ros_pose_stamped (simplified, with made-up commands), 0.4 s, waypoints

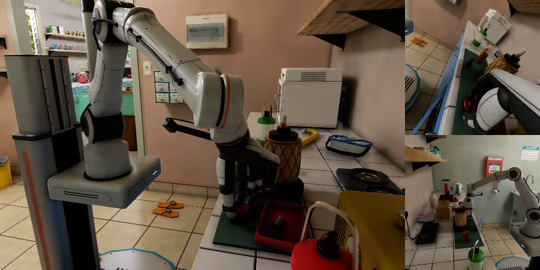R 550 -218 29, 1 -1 -100, 34 94 0, 39, tips 21 36 176, 34 96 178, 9 96 178, -14 57 89, -30 56 80. Base. Camera 600 -743 342, -24 93 -27, 97 24 -1
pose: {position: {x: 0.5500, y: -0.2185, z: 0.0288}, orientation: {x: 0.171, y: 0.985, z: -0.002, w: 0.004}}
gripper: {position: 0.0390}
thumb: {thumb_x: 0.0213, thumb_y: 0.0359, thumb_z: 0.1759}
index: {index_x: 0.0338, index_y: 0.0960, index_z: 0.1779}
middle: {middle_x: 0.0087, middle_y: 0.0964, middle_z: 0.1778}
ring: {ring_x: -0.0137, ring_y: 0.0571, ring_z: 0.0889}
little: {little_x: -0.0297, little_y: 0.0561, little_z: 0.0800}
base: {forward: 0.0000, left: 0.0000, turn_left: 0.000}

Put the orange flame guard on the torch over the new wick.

pose: {position: {x: 0.5501, y: -0.2178, z: 0.0329}, orientation: {x: 0.171, y: 0.985, z: -0.002, w: 0.003}}
gripper: {position: 0.0243}
thumb: {thumb_x: 0.0223, thumb_y: 0.0505, thumb_z: 0.1725}
index: {index_x: 0.0327, index_y: 0.0862, index_z: 0.1761}
middle: {middle_x: 0.0086, middle_y: 0.0875, middle_z: 0.1749}
ring: {ring_x: -0.0141, ring_y: 0.0580, ring_z: 0.0835}
little: {little_x: -0.0296, little_y: 0.0574, little_z: 0.0757}
base: {forward: -0.0002, left: 0.0000, turn_left: 0.000}
